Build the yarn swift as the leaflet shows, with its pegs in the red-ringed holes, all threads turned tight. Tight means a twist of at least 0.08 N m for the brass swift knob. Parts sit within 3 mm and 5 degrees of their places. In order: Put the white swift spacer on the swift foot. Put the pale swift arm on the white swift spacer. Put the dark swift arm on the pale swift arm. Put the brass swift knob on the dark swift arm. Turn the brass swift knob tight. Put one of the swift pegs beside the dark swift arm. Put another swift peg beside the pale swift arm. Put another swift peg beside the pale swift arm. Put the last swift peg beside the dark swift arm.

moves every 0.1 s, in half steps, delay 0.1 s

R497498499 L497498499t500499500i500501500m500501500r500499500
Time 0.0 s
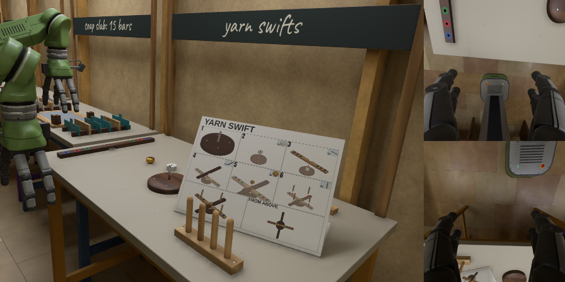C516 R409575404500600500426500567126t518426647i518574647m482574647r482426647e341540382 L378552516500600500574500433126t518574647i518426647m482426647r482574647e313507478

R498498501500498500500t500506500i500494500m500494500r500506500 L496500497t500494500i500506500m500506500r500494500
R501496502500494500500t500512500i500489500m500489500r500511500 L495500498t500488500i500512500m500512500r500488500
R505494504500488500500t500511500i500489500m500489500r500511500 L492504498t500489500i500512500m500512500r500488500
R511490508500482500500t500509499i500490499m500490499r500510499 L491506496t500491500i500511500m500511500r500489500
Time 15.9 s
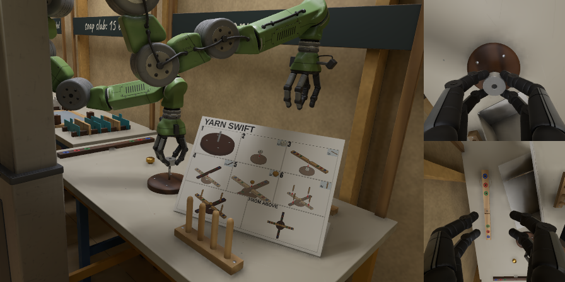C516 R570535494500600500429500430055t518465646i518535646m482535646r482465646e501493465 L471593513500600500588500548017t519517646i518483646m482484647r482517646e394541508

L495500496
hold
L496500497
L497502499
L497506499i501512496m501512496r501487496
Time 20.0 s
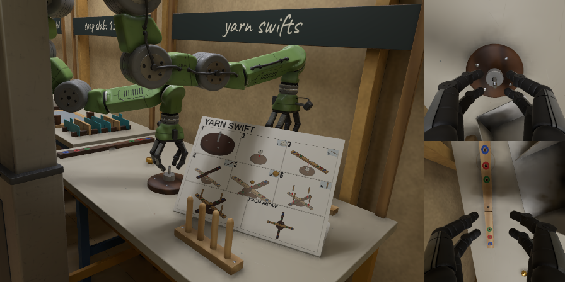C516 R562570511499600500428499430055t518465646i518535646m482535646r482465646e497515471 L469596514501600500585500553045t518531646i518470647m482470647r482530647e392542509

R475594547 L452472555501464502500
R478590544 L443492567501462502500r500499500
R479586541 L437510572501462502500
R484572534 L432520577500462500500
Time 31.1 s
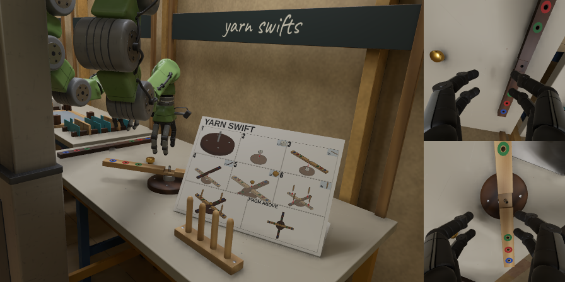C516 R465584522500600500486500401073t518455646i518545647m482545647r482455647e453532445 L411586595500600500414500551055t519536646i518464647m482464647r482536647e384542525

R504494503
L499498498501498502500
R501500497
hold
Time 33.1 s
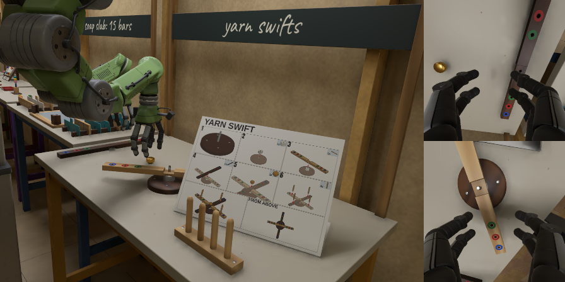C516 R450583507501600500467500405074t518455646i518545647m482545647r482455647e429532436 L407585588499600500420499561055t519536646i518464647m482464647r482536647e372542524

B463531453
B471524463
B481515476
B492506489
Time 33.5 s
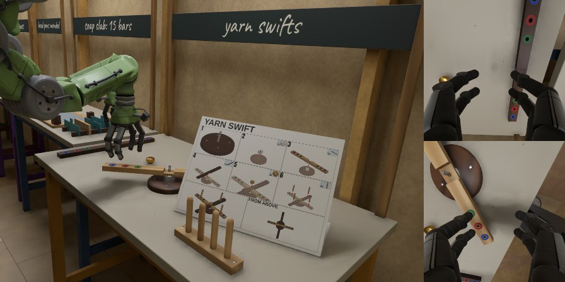C516 R435583498501600500455500411074t518455646i518545647m482545647r482455647e402532429 L404585584500600500429500571055t519536646i518464647m482464647r482536647e359542525

hold
hold
hold
hold
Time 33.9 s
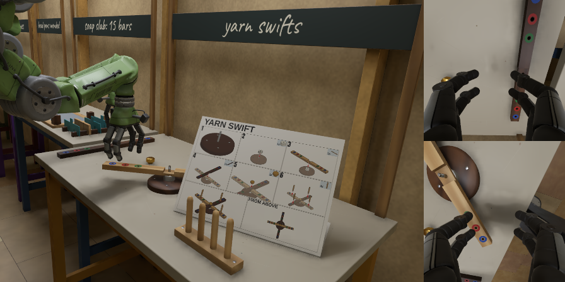C516 R437583497500600500455500411074t518455646i518545647m482545647r482455647e401532429 L406585583499600500430499571055t519536646i518464647m482464647r482536647e359542525

hold
hold
hold
hold
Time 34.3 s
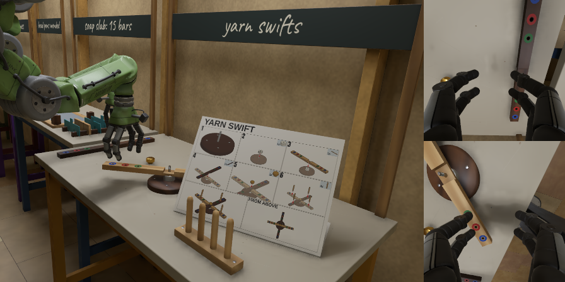C516 R436583497501600500455500411074t518455646i518545647m482545647r482455647e401532429 L405585584499600500430500571055t519536646i518464647m482464647r482536647e359542525

hold
hold
hold
hold
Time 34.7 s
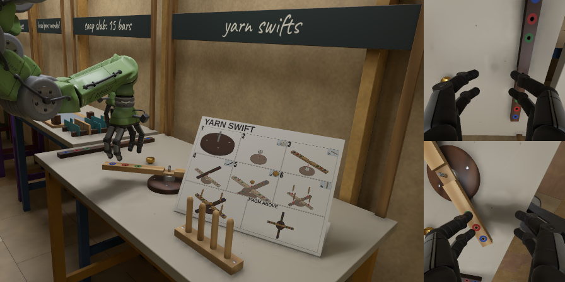C516 R436583497500600500455500411074t518455646i518545647m482545647r482455647e401532429 L405585584499600500430499571055t519536646i518464647m482464647r482536647e359542525

R506498494 L497502506
R520500487 L496508518
R545502478 L497520533
R565504470 L496534548
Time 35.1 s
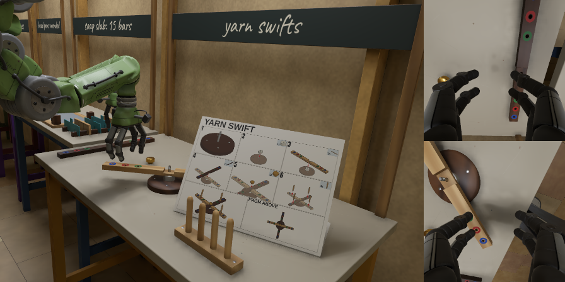C516 R441583495500600500455500411074t518455646i518545647m482545647r482455647e402532429 L405587588499600500430500571055t519536646i518464647m482464647r482536647e361542527

R582506463 L493544563
R591506458 L491548573
R590506456500500500500 L490546575
R583504460 L489540569
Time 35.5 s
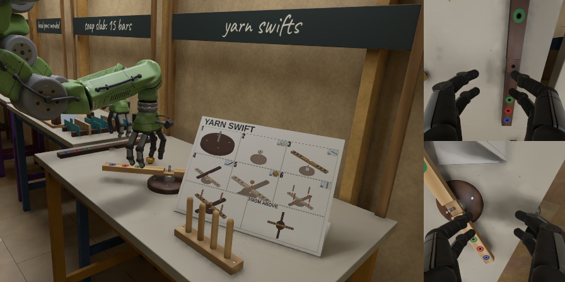C516 R458585487500600500455500411074t518455646i518545647m482545647r482455647e405531431 L403596601499600499430500571055t519536646i518464647m482464647r482536647e363542535

R568502466 L492532557
R553502472 L493528542504500498500
R534502479 L494522523
R520500487 L498516508
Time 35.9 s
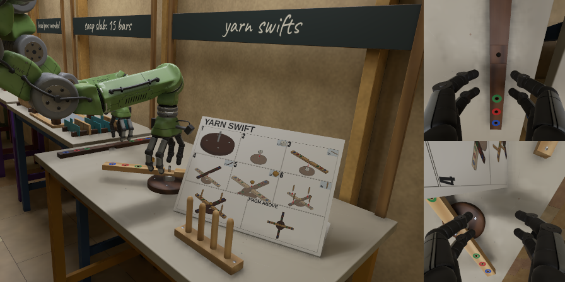C516 R472586481499600500455500411074t518455646i518545647m482545647r482455647e410531434 L402604612499600499430500571055t519536646i518464647m482464647r482536647e366540544

R510498493 L498508501
R503498496 L499504498
hold
L499500498
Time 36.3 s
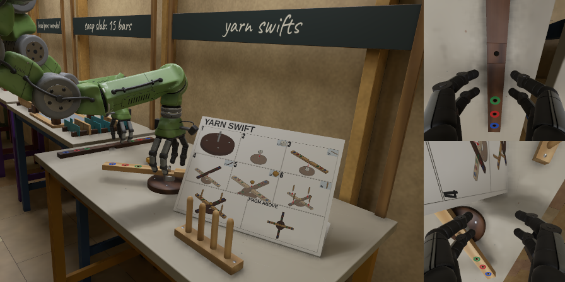C516 R473586480500600500455500411074t518455646i518545647m482545647r482455647e412531434 L402606613500600500430500571055t519536646i518464647m482464647r482536647e366540545

L499500498
hold
hold
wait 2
R506500494 L496502497t500498500i500503500m500503500r500497500
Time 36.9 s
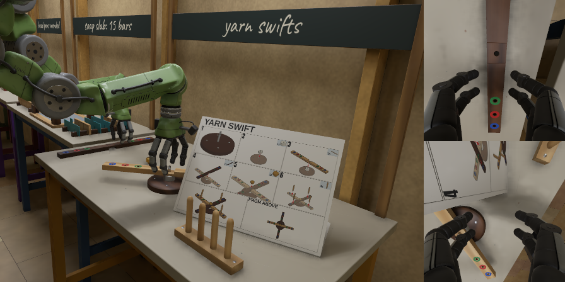C516 R473586480500600500455500411074t518455646i518545647m482545647r482455647e412531434 L402606613500600500430500571055t519536646i518464647m482464647r482536647e366540545

R511500492 L495506498t500495500i500505500m500505500r500495500
R515498490 L495512498i500505500m500505500r500495500
R517498489500498500500 L496516497t500495500i500505500m500505500r500495500
R518498486 L497518499499500498500t500495500i500505500m500505500r500495500
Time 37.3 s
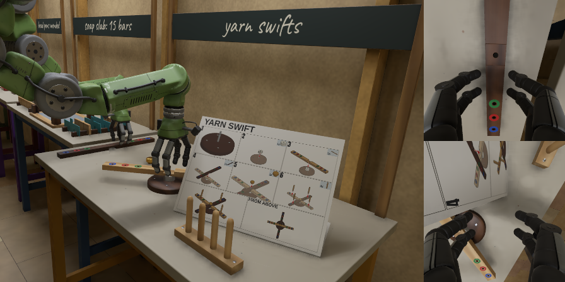C516 R476586479500600500455500411074t518455646i518545647m482545647r482455647e413531435 L401609613500600500430500571047t519531646i518469647m482468647r482531647e366541545

R517500484 L499518498i500505500m500505500r500495500
R516500483 L499514498t500496500i500505500m500505500r500495500
R517500482 L499508498t500496500i500505500m500505500r500495500
R520498478 L499504498t500496500i500505500m500505500r500495500
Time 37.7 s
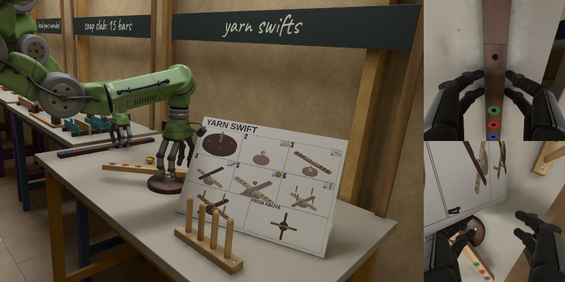C516 R480586476500600500455500410074t518455646i518545647m482545647r482455647e415530435 L401612613500600500430501571036t519526646i518474647m482474647r482526647e366541545

R520498478 Lt500496500i500501500m500502500r500498500
R519500481t500500501 Lt500495498i500510497m500510497r500491497
R515500485 Lt500483493i500527489m500526489r500474489
R510498488 Lt500472487i500541479m500540479r500460479
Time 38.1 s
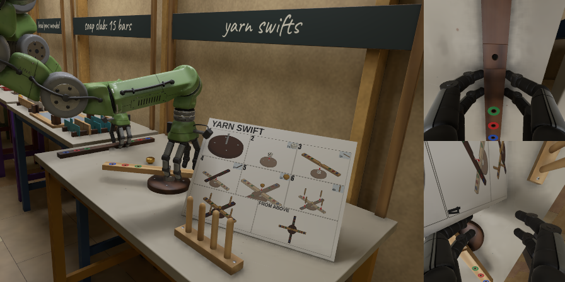C516 R484586472500600500455500410075t518454647i518545647m482545647r482455647e417530435 L401613613500600500430500571031t519523646i518477646m482477646r482524646e366541545

R506498490 Lt500470486i500543476m500543476r500457476
R503500494 Lm500542477r500458477
hold
R496500497t500500499
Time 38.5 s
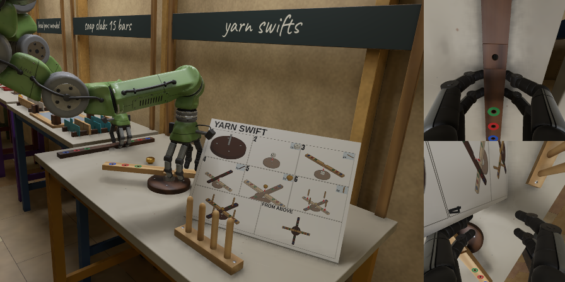C516 R486586471500600500455500410075t518454647i518545647m482545647r482455647e417530435 L401613613500600500430500571029t519523645i518477646m482478646r482523646e366541545

R491498500
R488498504
R487500505
R490500503
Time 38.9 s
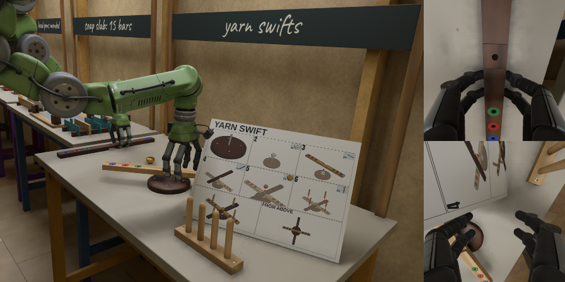C516 R484586472500600500455500411075t518454646i518545647m482545647r482455647e416530435 L401613613500600500430500571029t519523645i518477646m482478646r482523646e366541545

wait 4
L499496498
hold
hold
L498496496
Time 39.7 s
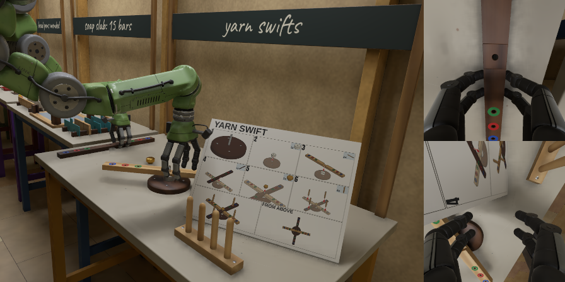C516 R483586472500600500455500411075t518454646i518545647m482545647r482455647e416530435 L401613613500600500430500571029t519523645i518477646m482478646r482523646e366541545

hold
hold
R498490496t500503500i500497500m500497500r500503500 L499486498
R498478496t500509500i500492500m500492500r500508500 L501476497
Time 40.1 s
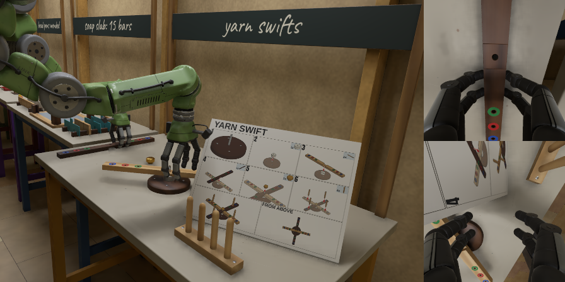C516 R483585472500600500455500411074t518455646i518545647m482545647r482455647e416530435 L401612613500600500430500571029t519523646i518477646m482478646r482523646e365541545

R498460496502502499500t500512500i500488500m500488500r500512500 L506472490500498500500
R496446497502506499500t500512500i500488500m500488500r500512500 L516470478500496500500
R494448494500512500500t500511500i500488500m500488500r500512500 L531470456500494500500
R492462489500520500500t500504500i500493499m500493499r500506499 L548466438500492500500
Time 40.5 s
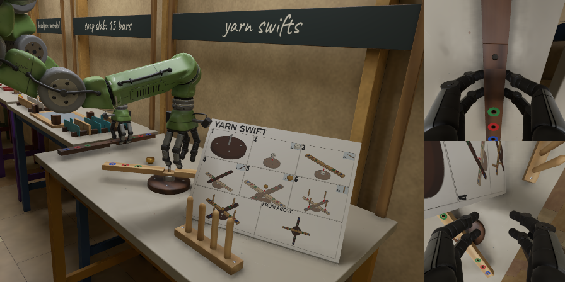C516 R483576472501600501452501412050t518467646i518533647m482533647r482467647e416527434 L403607610501600500428500570029t519523646i518477646m482478646r482523646e365541543

R491482480500532500500t500514496i500479494m500479494r500521494 L559468423498492501500
R495498469500544500500t500502500i500498500m500498500r500503500 L565466418498490501500
R505508454501554502500t500509498i500487497m500487497r500513497 L568468414500490500500
R518512440500560500500t500496502i500507503m500507503r500493503 L569470413500490500500
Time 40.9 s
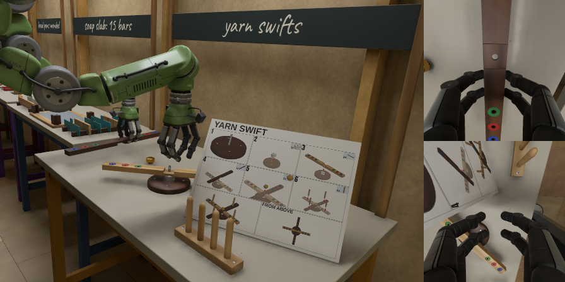C516 R482574465501600501427501432028t518477645i518521645m482521645r482479645e414527432 L418599592500600501423500564029t519523646i518477646m482478646r482523646e368543533

R532510424498564501500 L568474411498490501500
R540506413498564501500 L568474414498488501500
R535506413500560500500 L568478414498488501500
R525510419500556500500i500502500 L568478414497486499500
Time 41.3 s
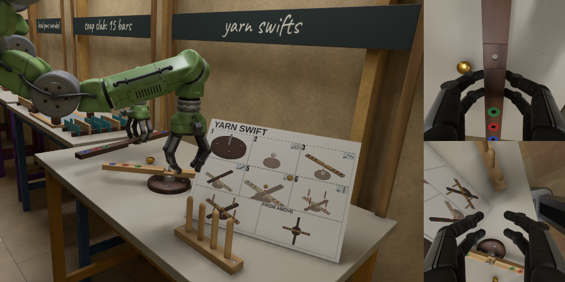C516 R490576448500600500404500473035t518474646i518525647m482526647r482474647e416529430 L433594573499600501418499557029t519523646i518477646m482478646r482523646e372543527

R515512431499548498500 L567482412497484499500
R508516446499536498500 L567488412499480498500
R503520467497522499500 L567492412499474498500
R501518486497510499500 L567492412497468499500
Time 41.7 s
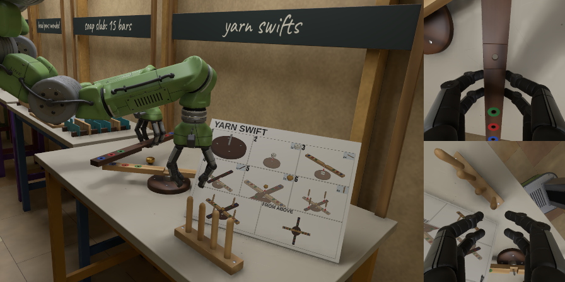C516 R492579437500600501400500500037t518474646i518527647m482526647r482474647e417531428 L447592556500600501411499546029t519523646i518477646m482478646r482523646e377542524

R500512496 L566492411497468499500
R497508499 L565490413499468498500
L560490418499470498500
L555490425497472499500
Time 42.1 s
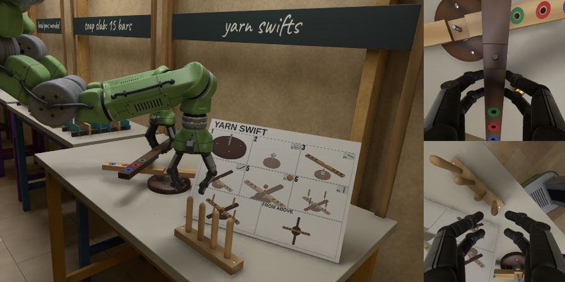C516 R493582436501600500400501502037t518474646i518527647m482526647r482474647e417533428 L463590535500600501402499521029t519523646i518477646m482478646r482523646e388539518

L544494438497478499500
L532500454499484498500
L519506472499490498500
L509508486499494498500
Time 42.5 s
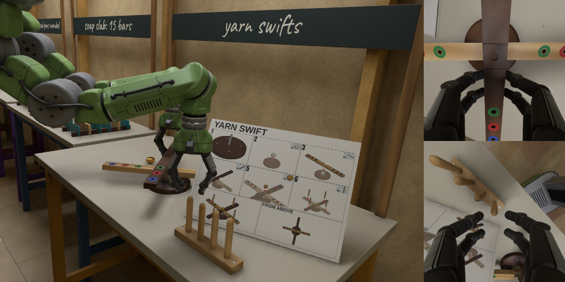C516 R493582436501600500400501502037t518474646i518527647m482526647r482474647e417533428 L471591524500600501400499508029t519523646i518477646m482478646r482523646e395537515

L501508497
L498506501
L496502502
L496502502
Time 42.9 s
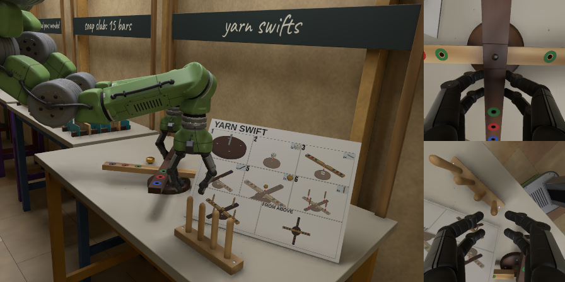C516 R493582436501600500400501502037t518474646i518527647m482526647r482474647e417533428 L472593524500600501400500507029t519523646i518477646m482478646r482523646e395537515

hold
hold
hold
L496498500498500501500
hold
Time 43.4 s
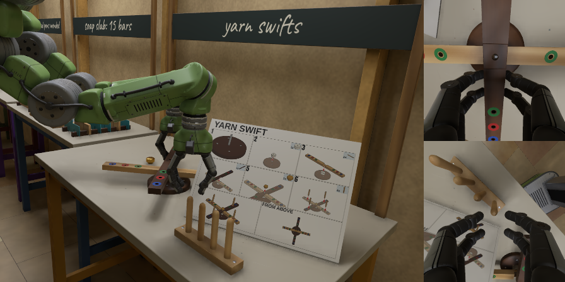C516 R493582436501600500400501502037t518474646i518527647m482526647r482474647e417533428 L472593524500600501400500507029t519523646i518477646m482478646r482523646e395537515

hold
L498496501
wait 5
R496498502 L496498502
hold
R496498502
L496498500
hold
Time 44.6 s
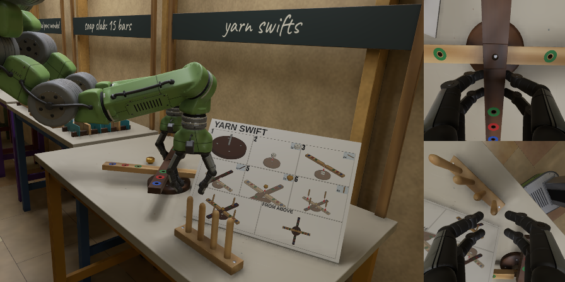C516 R493582436501600500400501502037t518474646i518527647m482526647r482474647e417533428 L471593524499600500400499507029t519523646i518477646m482478646r482523646e395537515

hold
L496500502497500499500
L495502503496500500500
L495504503
L498506501
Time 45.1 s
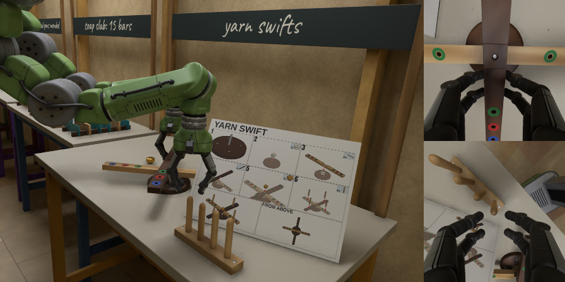C516 R493582436501600500400501502037t518474646i518527647m482526647r482474647e417533428 L471594524499600499400499507029t519523646i518477646m482478646r482523646e395537515

L498508501
L497508499
L497508499
L497508499499500498500
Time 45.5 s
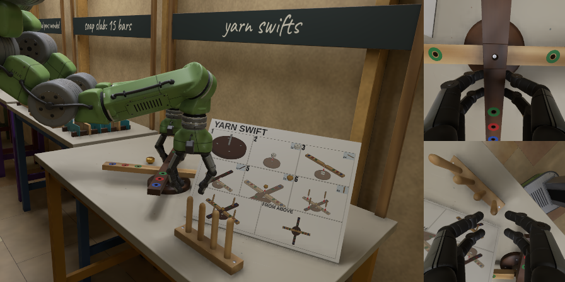C516 R493582436501600500400501502037t518474646i518527647m482526647r482474647e417533428 L471596525499600498400499507029t519523646i518477646m482478646r482523646e395537515

L496508502
L496510502
L496512502
L497510499
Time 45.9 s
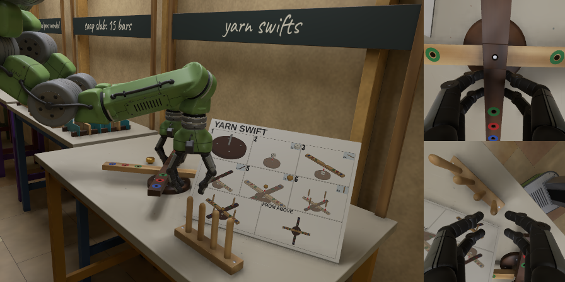C516 R492582436501600500400501502037t518474646i518527647m482526647r482474647e416533428 L471598525500600498400500507029t519523645i518477646m482478646r482523646e394538516

L497508499
L497508499
L496508500
L496510500
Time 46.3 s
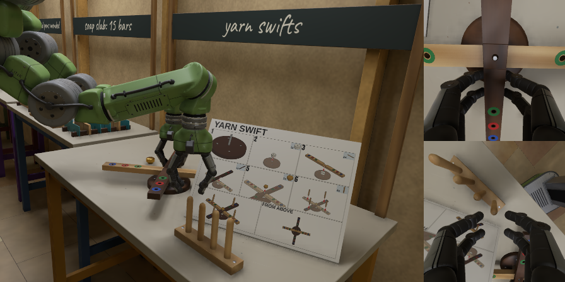C516 R493582436501600500400501502037t518474646i518527647m482526647r482474647e417533428 L471600525500600498400500507029t519523645i518477646m482478646r482523646e394538516

L496512500
L496512500
L498498501
hold
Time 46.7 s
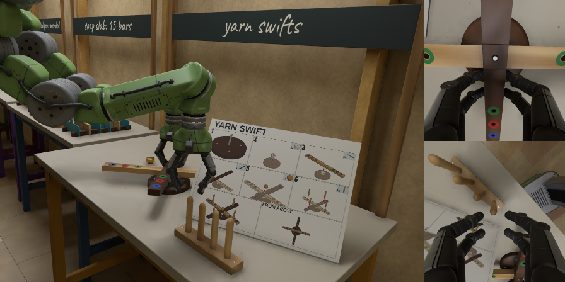C516 R492582436501600500400501502037t518474646i518527647m482526647r482474647e417533428 L471601525500600497400501507029t519522645i518478645m482478646r482523646e395538516

L497500499
hold
hold
hold
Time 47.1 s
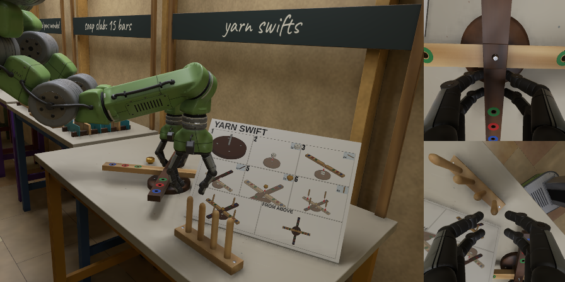C516 R493582436500600500400500502037t518474646i518527647m482526647r482474647e417533428 L471601525500600498400500507029t519523645i518477646m482478646r482523646e394538516

L496496500
L496496500
L496492500
L497490499
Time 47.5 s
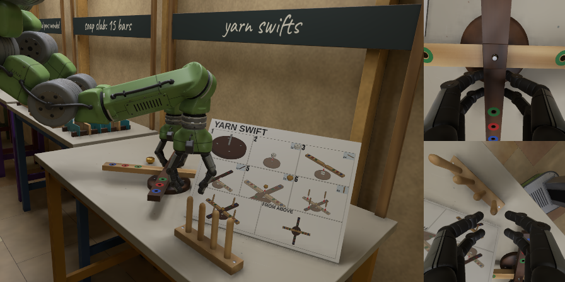C516 R492582436501600500400501502037t518474646i518527647m482526647r482474647e416533428 L471601525500600498400500507029t519522645i518477646m482478646r482523646e394538515

L497490499
hold
hold
hold
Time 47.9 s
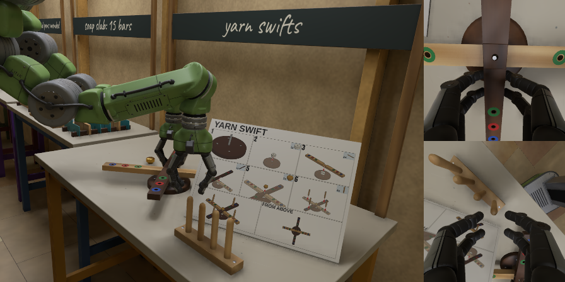C516 R493582436501600500400501502037t518474646i518527647m482526647r482474647e416533428 L471600525500600498400500507029t519522645i518477646m482478646r482523646e394538515

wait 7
L497498499500500500500
L499498498
L499502498
L499506498500500500500
L497508499
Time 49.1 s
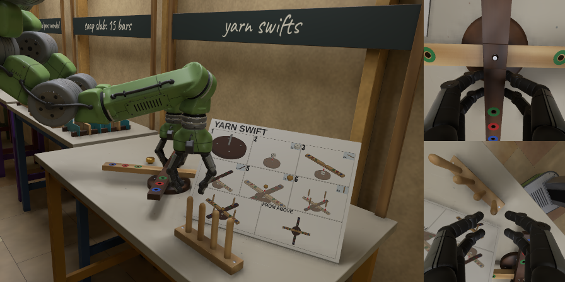C516 R492582436501600500400501502037t518474646i518527647m482526647r482474647e416533428 L471600525500600499400500507029t519522645i518477646m482478646r482523646e394538515

L497510499
L496512497
L498498501500500500500
L497496499
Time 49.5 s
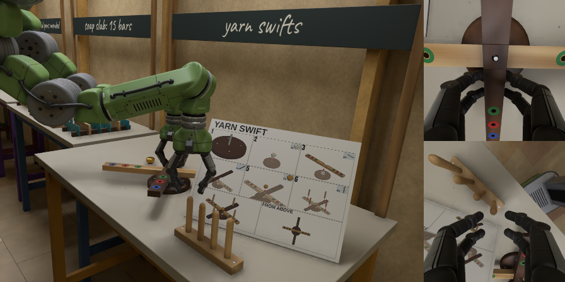C516 R492582436501600500400501502037t518474646i518527647m482526647r482474647e417533428 L471601524500600498400500507029t519523645i518478645m482478646r482523646e395538516

L497500499
hold
hold
hold
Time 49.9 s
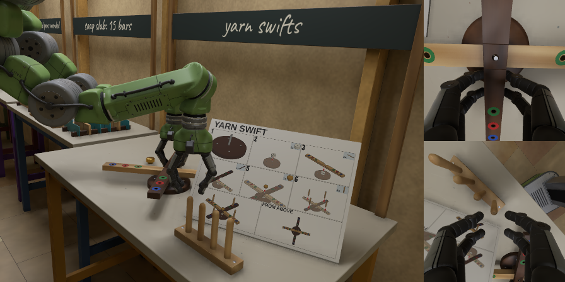C516 R493582436501600500400501502037t518474646i518527647m482526647r482474647e417533428 L471600525500600498400500507029t519523645i518478646m482478646r482523646e395538516

hold
L496498497
L496494497
L496492497
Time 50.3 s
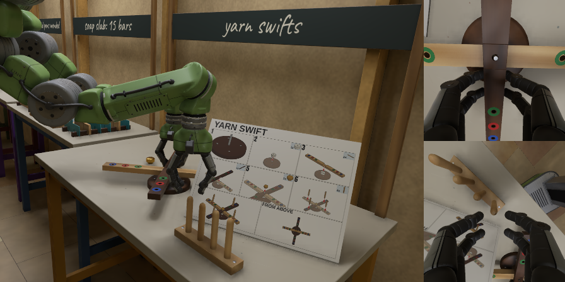C516 R493582436501600500400501502037t518474646i518527647m482526647r482474647e417533428 L471600525500600498400500507029t519522645i518477646m482478646r482523646e395538515

L496490497
L497492499
hold
hold
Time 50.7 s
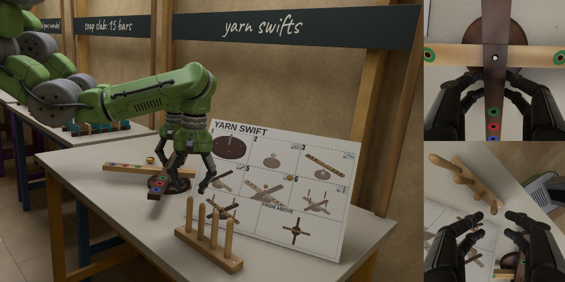C516 R492582436501600500400501502037t518474646i518527647m482526647r482474647e416533428 L471599525500600499400500507029t519522645i518477646m482478646r482523646e394538515

L497498499
hold
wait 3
L499496498500500500500
hold
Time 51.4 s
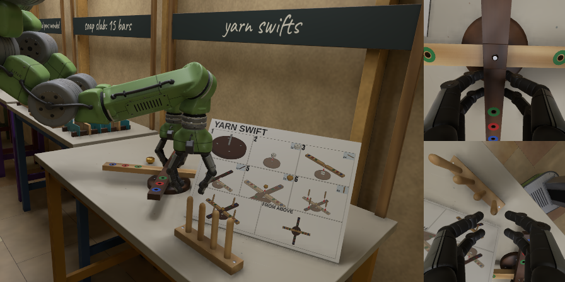C516 R493582436501600500400501502037t518474646i518527647m482526647r482474647e416533428 L471600525500600499400500507029t519522645i518477646m482478646r482523646e394538515

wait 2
L496498497
L496500497
L496502497
L498504496
